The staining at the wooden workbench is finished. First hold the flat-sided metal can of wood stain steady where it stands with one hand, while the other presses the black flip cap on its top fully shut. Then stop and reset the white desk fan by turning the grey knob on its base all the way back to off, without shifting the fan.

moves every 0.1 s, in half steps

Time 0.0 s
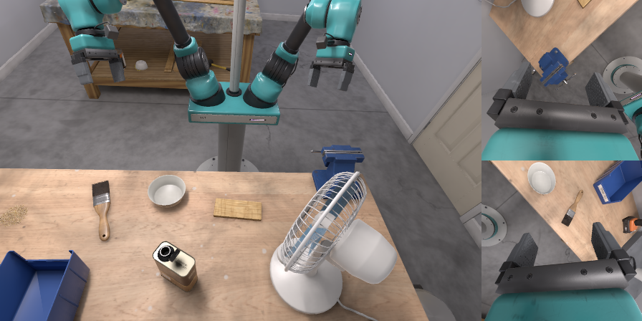C548 R409601408521583448456460420094 L570600417489584447441538571094

hold
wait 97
R503504493500500498500 L494502491498500502500
R507510484501500494500 L486506478497500505500
R511520472500502490500 L474512460495500507500
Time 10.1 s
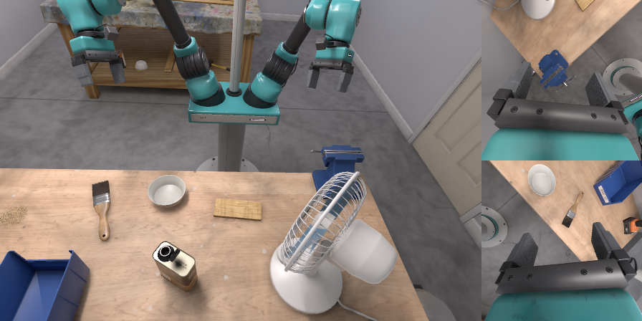C548 R410601407522582448455461420094 L569601416488584446440537571094

R517528458499504486500 L465516443494500511500
R522536445501504482500 L454522429492500514500
R525544434502504479500 L446524418489500516500
R526548430500504478500 L444526415489500518500
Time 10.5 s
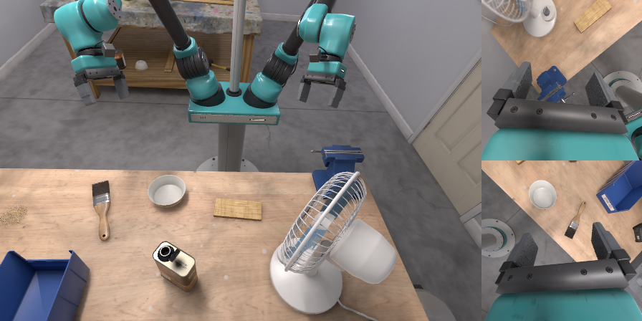C548 R414609395531579447448468421094 L559605401480578441437535569094

R528550430500504478500 L443526413489498520500
R528550432502504477500 L442526415489498520500
R529552427502506477500 L441528413487498519500
R530552429500506480500 L442528415487496519500
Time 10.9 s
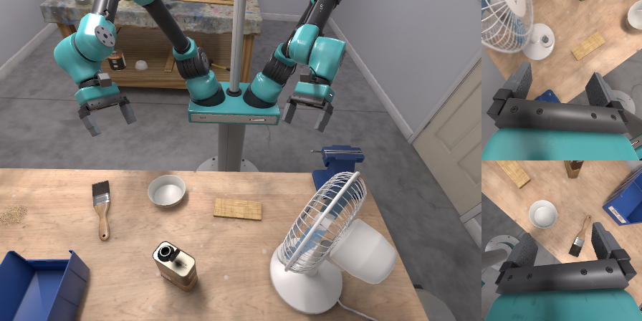C548 R421620379543573447440479423094 L547611381470570435431531565094

R530550431500504480500 L442528417489496520500
R530552429500504480500 L440528416489496520500
R530550431499502482500 L440526417489496520500
R530550431499502482500 L440526417489496520500
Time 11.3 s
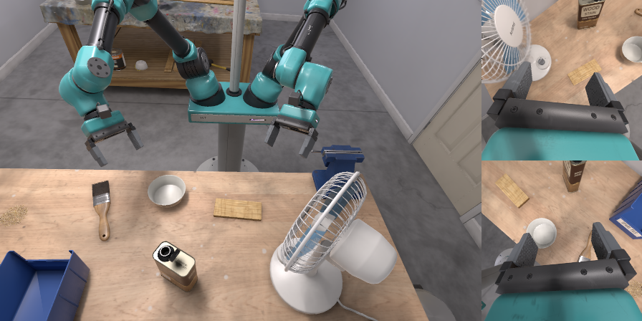C548 R427631364551566445436487424094 L534617364463560429425525561094

R530554429501502482500 L440530416489494518500
R530550431499502482500 L440528419489494518500
R530550433497500482500 L440528419489494520500
R530550433497500482500 L440528417489494520500
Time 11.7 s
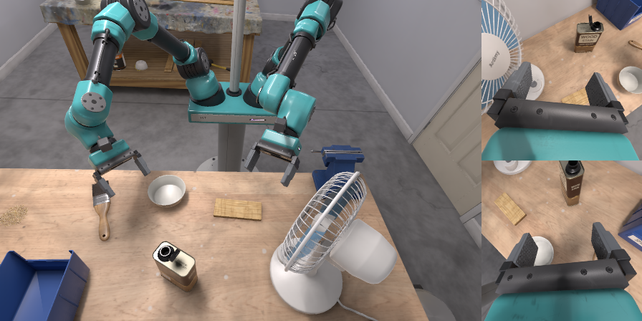C548 R434643349559558445434496425094 L521624345459549423419518555094

R531550435497500484500 L443528421489494518500
R531550435495498485500 L443528423488492521500
R531550435495498485500 L443528423488492521500
R529550436493498485500 L442528425488492521500
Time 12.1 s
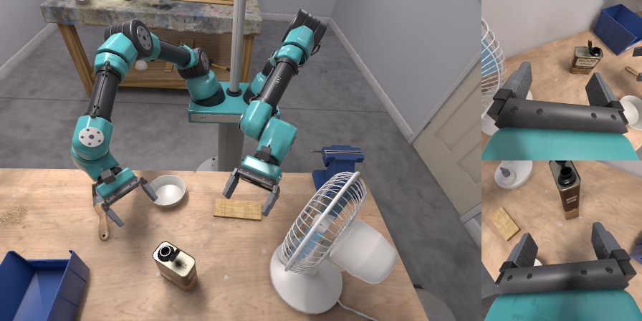C548 R440652337566551444435501424094 L510629331457538418414511551094

R531552435491496485500 L437530424488492523500
R527546446491496485500 L443528433488492521500
R523538459494498489500 L451526446487492519500
R515526471495498493500 L464518462490494514500
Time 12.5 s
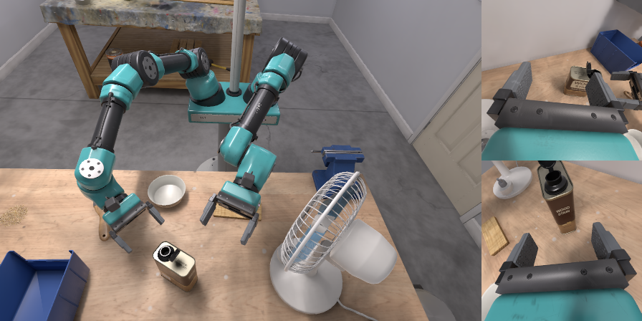C548 R446664323572540443437504422094 L496636314457522412410501544094

R511518482495498495500 L477512476494496509500
R504508491 L490504488
R502502498
hold
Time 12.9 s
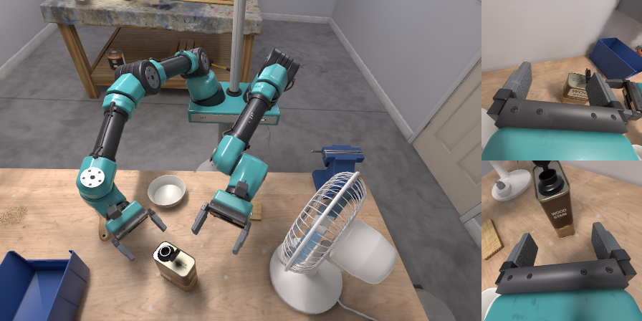C548 R448666321573537443438503422094 L493638311458518411409499542094

hold
hold
hold
hold
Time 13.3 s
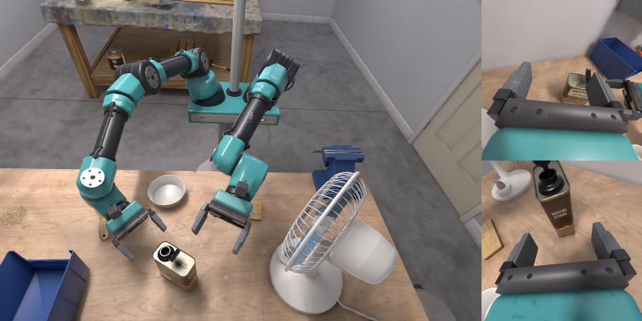C548 R448666321573537443438503422094 L493638311458518411409499542094

L502502500
hold
hold
hold
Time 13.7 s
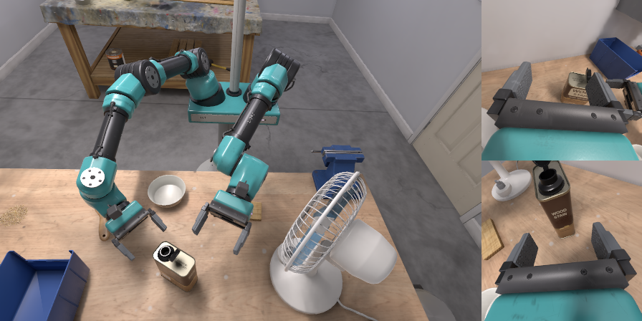C548 R448666321573537443438503422094 L493638311458518411409499542094

hold
hold
hold
hold
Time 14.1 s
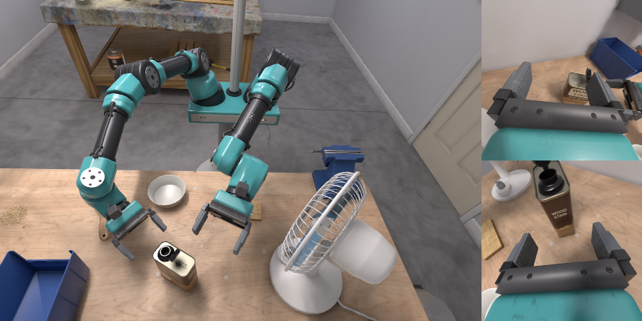C548 R448666321573537443438503422094 L493638311458518411409499542094

hold
hold
hold
hold
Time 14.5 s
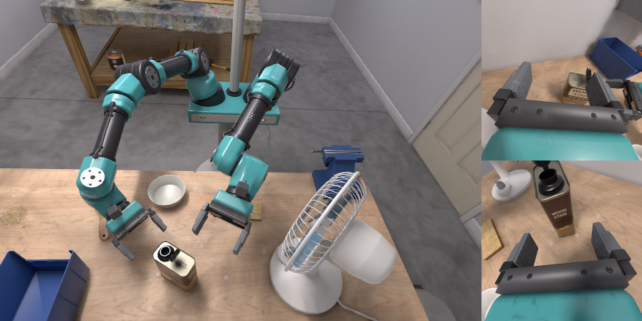C548 R448666321573537443438503422094 L493638311458518411409499542094

hold
hold
hold
hold
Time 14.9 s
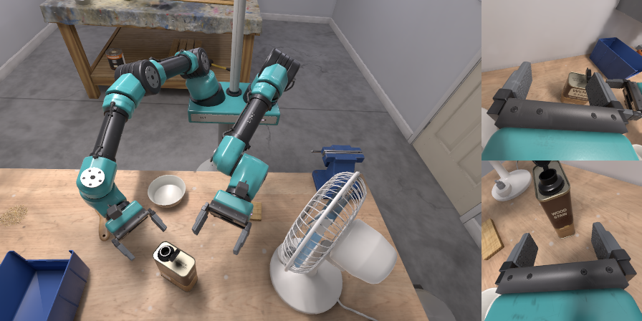C548 R448666321573537443438503422094 L493638311458518411409499542094

hold
hold
hold
hold
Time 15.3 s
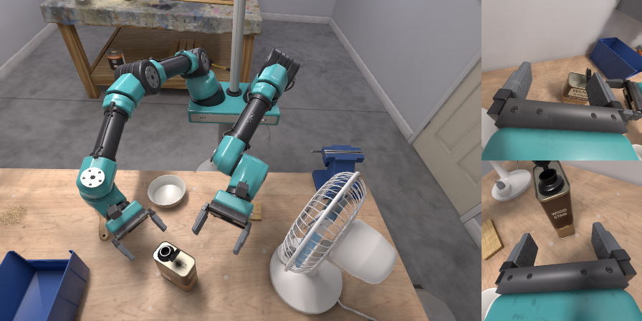C548 R448666321573537443438503422094 L493638311458518411409499542094

hold
hold
hold
hold
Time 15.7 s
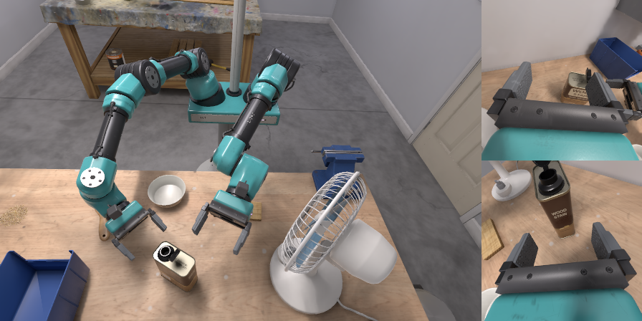C548 R448666321573537443438503422094 L493638311458518411409499542094

hold
hold
hold
hold
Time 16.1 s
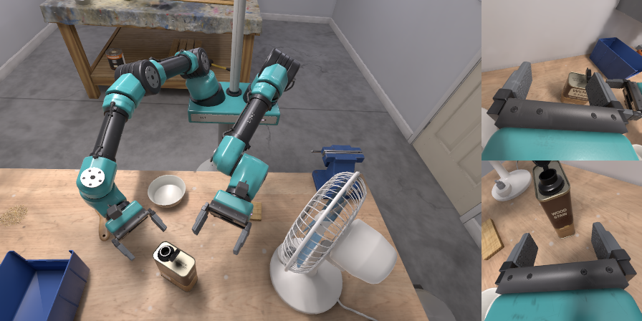C548 R448666321573537443438503422094 L493638311458518411409499542094

hold
hold
R502502500500500498482
R507504495498498498500 L497502496
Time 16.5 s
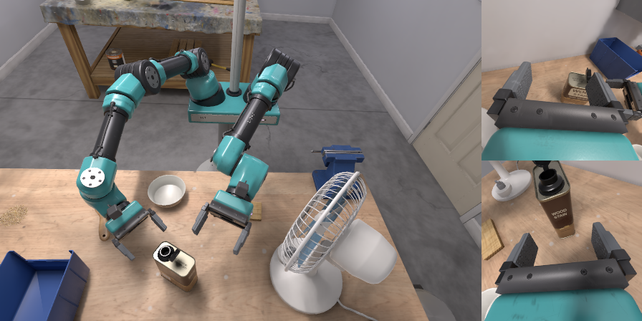C548 R448666321574537443438504422091 L493638311458518411409499542094

R516508487 L497502492
R530514476496496499500 L494504489500500502500
R539516470493496497500 L494506487
R543520470493496495500 L490510481
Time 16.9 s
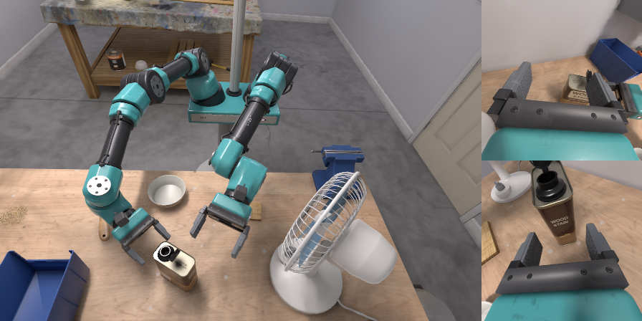C548 R454669316576534444440502420076 L492639308458518411409498542094

R540516472493498497500 L490508481502498502500
R534514475496498499500 L491508483
R527508481 L492506487
R518506487 L494506489
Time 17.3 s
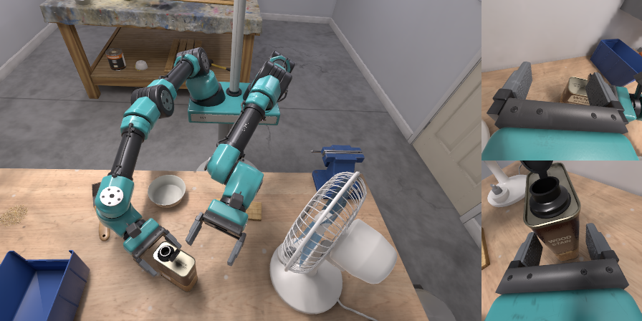C548 R461672311577531444441500419076 L490641305459519411409497542094

R509502492 L495504493500500502500
R504500497
hold
R500500500
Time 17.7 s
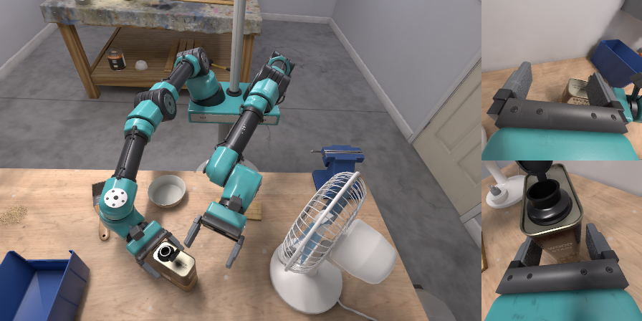C548 R462672310577531444441500419076 L489641304458518411409496542094

hold
hold
hold
hold
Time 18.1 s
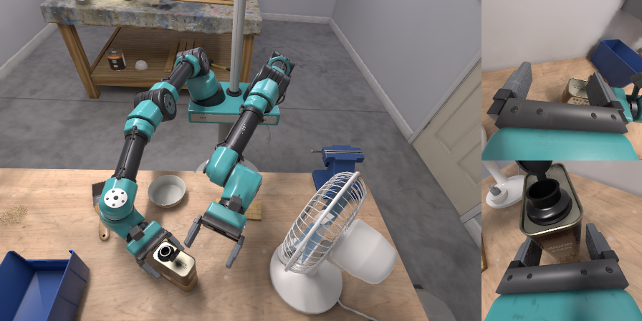C548 R462672310577531444441500419076 L489641304458518411409496542094

L498498500
hold
hold
hold
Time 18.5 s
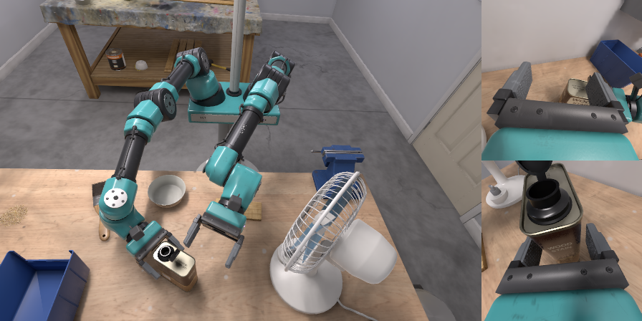C548 R462672310577531444441500419076 L489641304458518411409496542094

hold
hold
hold
hold
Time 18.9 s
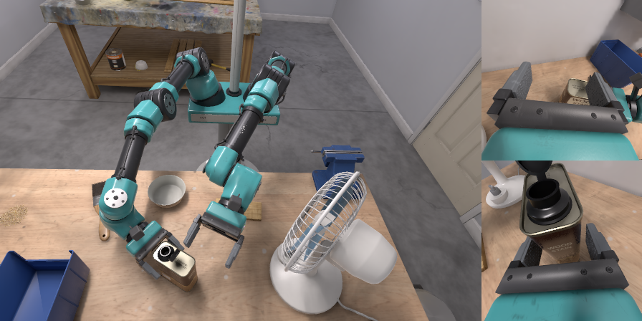C548 R462672310577531444441500419076 L489641304458518411409496542094

hold
hold
hold
hold
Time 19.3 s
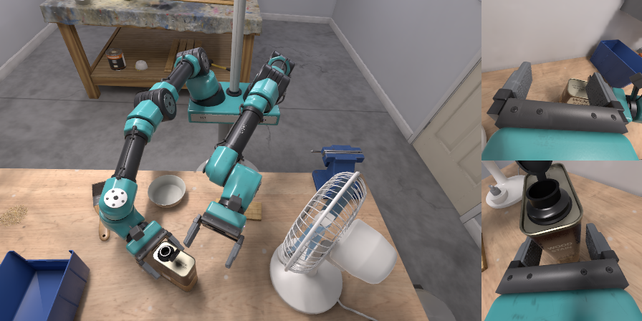C548 R462672310577531444441500419076 L489641304458518411409496542094

R500500500500500500460
R500500500500500500460
R500500500500500500460
R500500500500500500460
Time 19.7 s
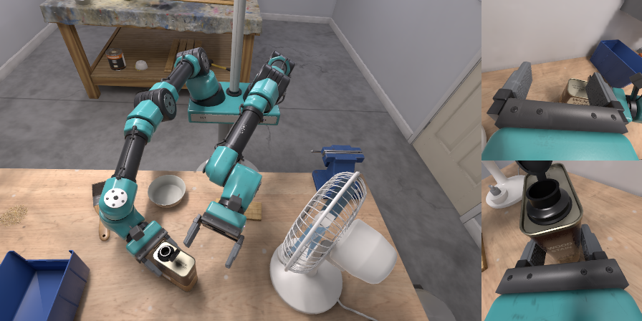C548 R462672310577531444441500419056 L489641304458518411409496542094

R500500500500500500460
R500500500500502500490
R500500500500502500490
R500500500500498500490
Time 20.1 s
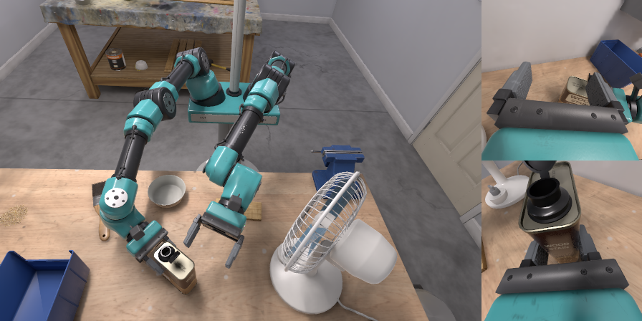C548 R462672310576531444441500420050 L489641304458518411409496542094

R498500502
R499500504500496498500
R499500506500494498500
hold
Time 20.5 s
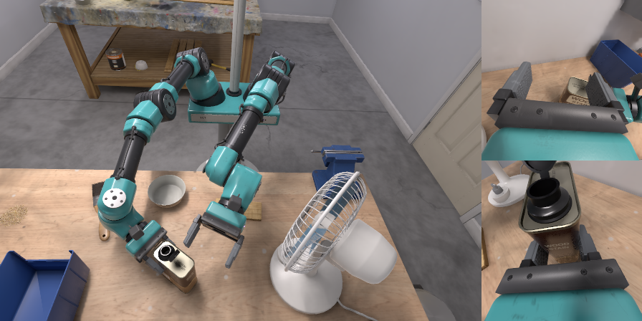C548 R462672311578531446443500418050 L489641304458518411409496542094

hold
hold
hold
hold
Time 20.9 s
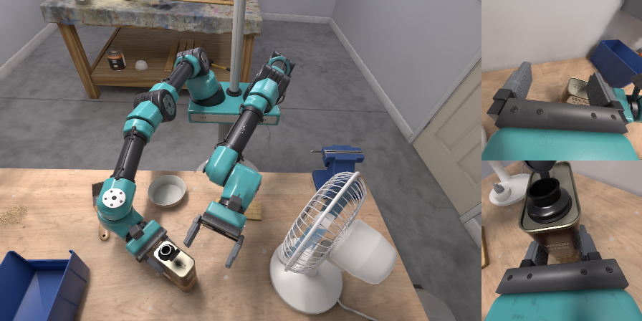C548 R462672311579531446444500417050 L489641304458518411409496542094

hold
hold
hold
hold
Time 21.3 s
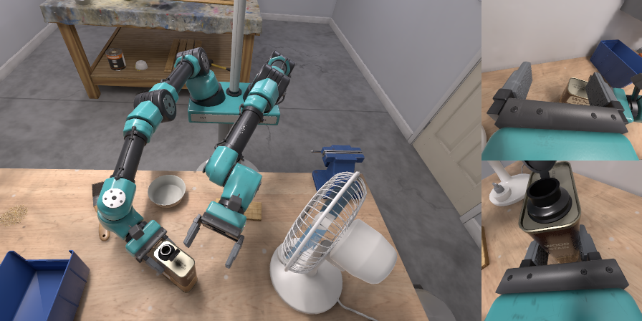C548 R462672311579531446444500417050 L489641304458518411409496542094

hold
hold
hold
hold
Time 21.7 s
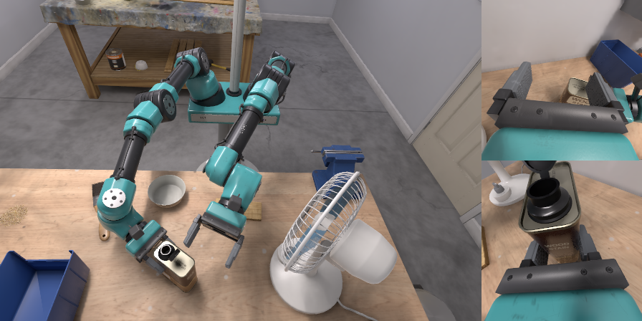C548 R462672311579531446444500417050 L489641304458518411409496542094

hold
hold
hold
hold
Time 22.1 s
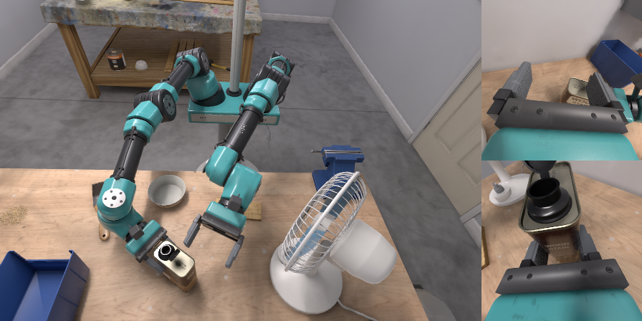C548 R462672311579531446444500417050 L489641304458518411409496542094

hold
hold
hold
hold
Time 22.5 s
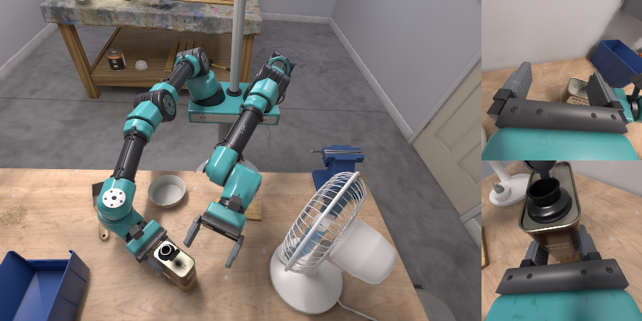C548 R462672311579531446444500417050 L489641304458518411409496542094

hold
L496504491496498501500
L490506479492498499500
L481510475488498500500
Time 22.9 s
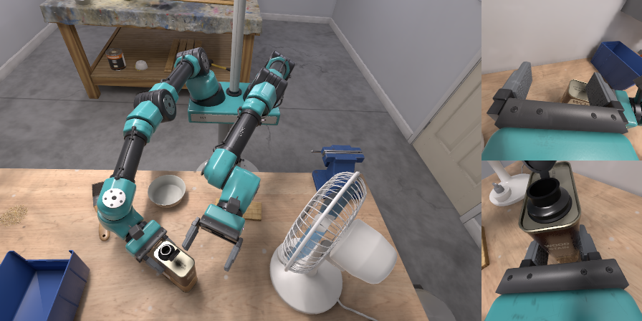C548 R462672311579531446444500417050 L489642303459517410409497541094

L475510476486498501500
L470506491
L467498508498502498500
L466492516502506498500
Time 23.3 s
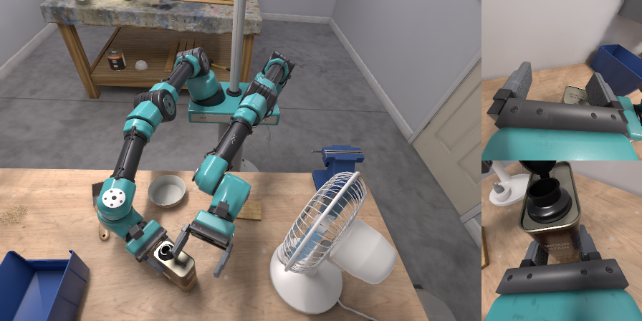C548 R462672311579531446444500417050 L482643300459510409409500541094

L465500519506506497500
R500500500500500500500 L467506520508506497500
L469512520508506497500
L478518514508504497500
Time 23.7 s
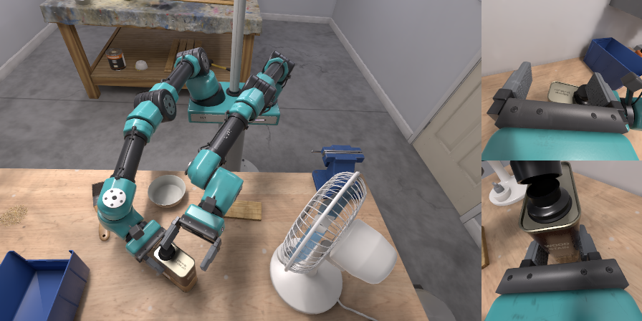C548 R462672311579531447444500417050 L476644303456515412411500545094

L487522508506504497500
L494526503
L498524500502500500500
L500532500
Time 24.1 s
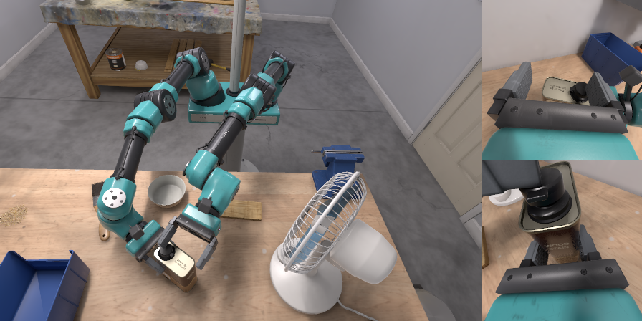C548 R462672311579531447444500417050 L474647305455517413411499546094

L498540500
L498546498505502493500
L500546498
hold
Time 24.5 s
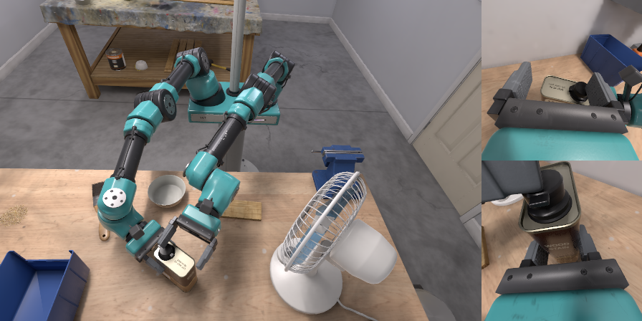C548 R462672311578531446444500417050 L473647305454516412411496546094

hold
L500544498
hold
hold
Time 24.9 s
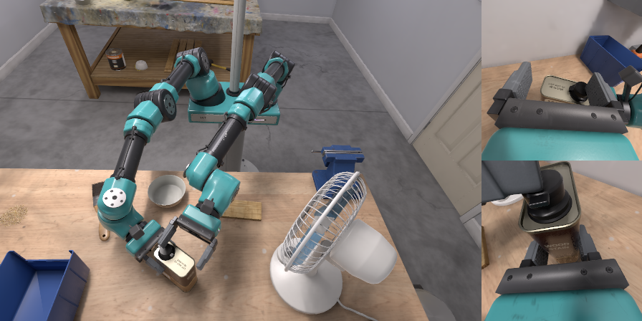C548 R462672311578531446444500417050 L473647305454515412411495546094

hold
hold
hold
hold
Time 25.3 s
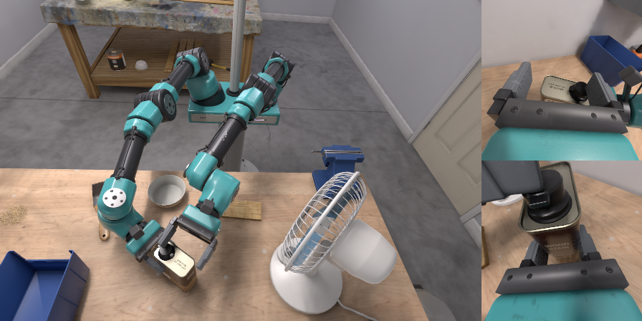C548 R462672311578531446444500417050 L473647305454515412411495546094

hold
hold
hold
hold
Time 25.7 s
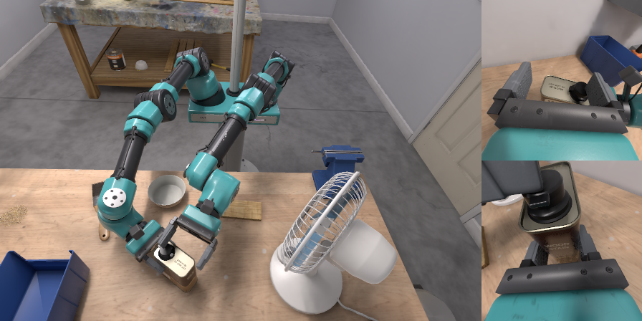C548 R462672311578532446444500417050 L473647305454515412411495546094

hold
hold
hold
hold
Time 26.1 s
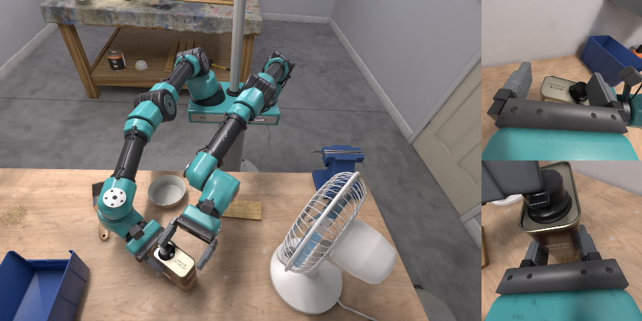C548 R462672311578532446444500417050 L473647305454515412411495546094

hold
hold
hold
hold
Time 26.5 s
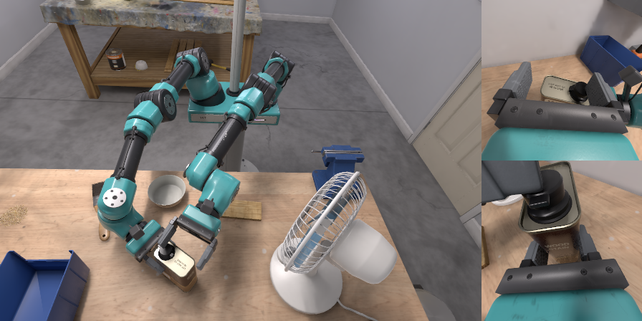C548 R462672311578532447444500417050 L473647305454515412411495546094

hold
hold
hold
hold
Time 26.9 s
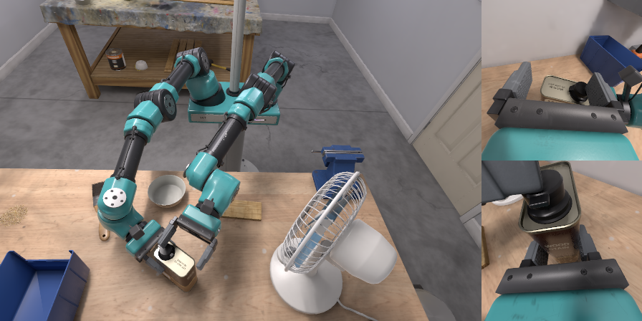C548 R462672311578532447444500417050 L473647305454515412411495546094

hold
hold
hold
hold
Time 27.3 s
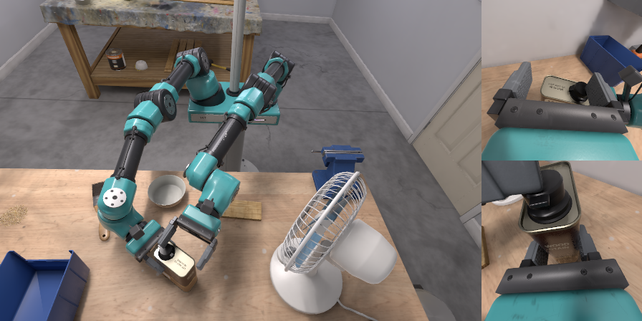C548 R462672311578532447444499417050 L473647305454515412411495546094

hold
hold
hold
hold
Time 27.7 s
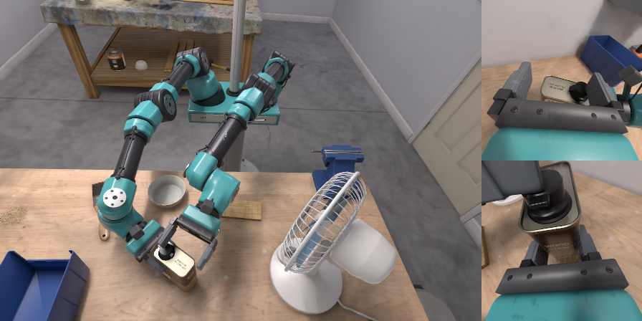C548 R462672311578532447444500417050 L473647305454515412411495546094

hold
hold
hold
L499534496503502485500
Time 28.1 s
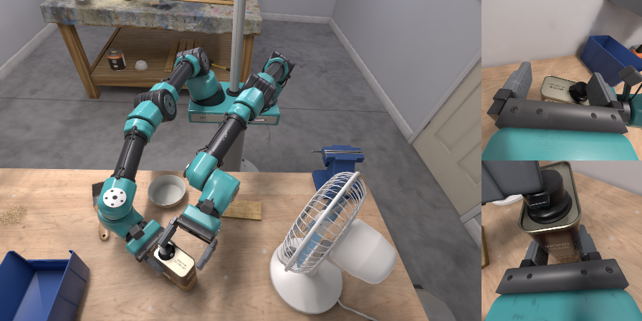C548 R462672311578532447444500417050 L473647305454515412411495546094

L500524498
L504506499502502487500
L509488504
L526480518504504489500
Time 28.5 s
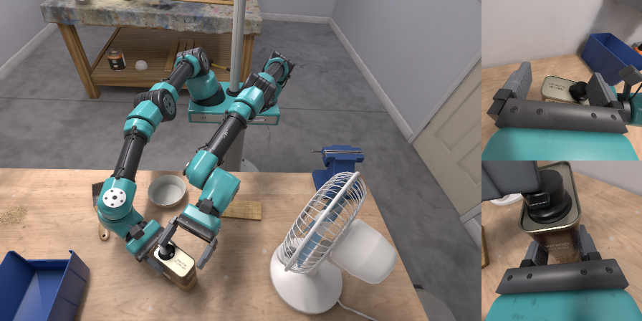C548 R462672311578532447444500417050 L474647306454518413411498546094

L536474528506504491500
L536484528507502495500
L522492522506502497500
L512498512
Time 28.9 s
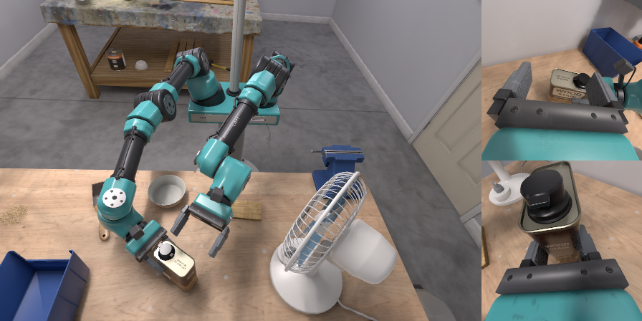C548 R462672311578531447444500417050 L481643311454524415412499548094

hold
L500500500
hold
hold
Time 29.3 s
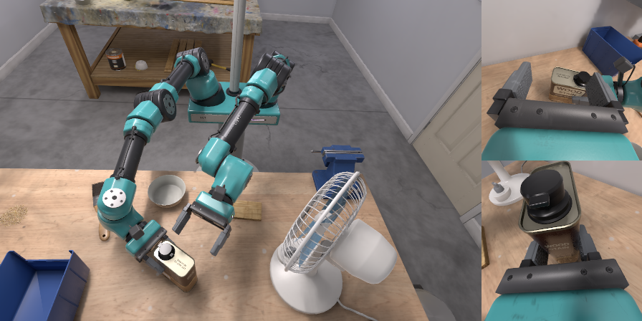C548 R462672311578531447444500417050 L481643312453524415412499548094

hold
hold
hold
hold
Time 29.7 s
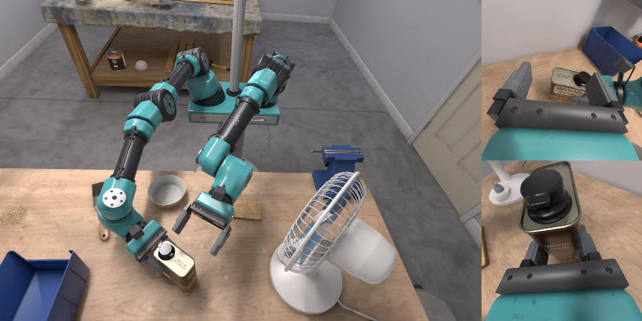C548 R462672311578531447444500417050 L481643312453524415412499548094

hold
hold
hold
hold
